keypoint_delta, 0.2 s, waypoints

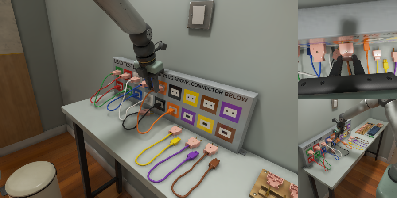R 28 254 674, 24 94 25, 71 0 -70, 26. Camera 403, 2 41 91, 100 -4 0

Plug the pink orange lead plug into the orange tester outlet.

R509506511527495491490494527
